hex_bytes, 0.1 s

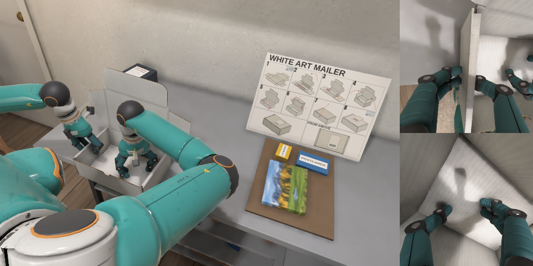R -166 682 575, -4 100 3, -96 -3 -28, 51, tips 0 -35 145, 12 33 146, -12 34 147. L -312 657 626, 22 97 5, 90 -19 -39, 5, tips 0 8 141, 12 -14 145, -12 -15 145. Base. Camera 1503, 3 67 75, 100 -5 0

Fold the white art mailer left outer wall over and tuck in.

8008008008008008008F28008008008008008008008008007FE7FB7FF77C7FA7ECFF18007F07F680080F7F180080C7FE800800800
